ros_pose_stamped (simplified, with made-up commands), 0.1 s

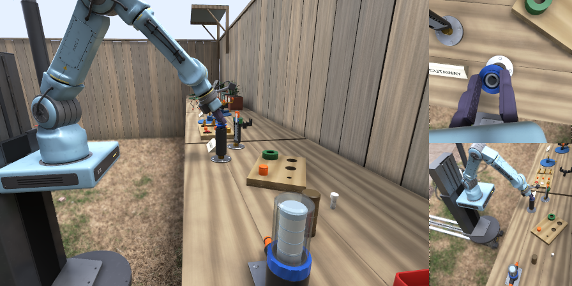R 632 -43 155, 52 11 -84, 29 -95 6, 26. Camera 508 -841 304, 11 95 -28, 99 -12 -1
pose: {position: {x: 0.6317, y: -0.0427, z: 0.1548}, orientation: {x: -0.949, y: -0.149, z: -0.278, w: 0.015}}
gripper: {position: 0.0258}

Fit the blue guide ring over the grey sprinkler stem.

pose: {position: {x: 0.6320, y: -0.0437, z: 0.1508}, orientation: {x: -0.949, y: -0.149, z: -0.279, w: 0.015}}
gripper: {position: 0.0163}
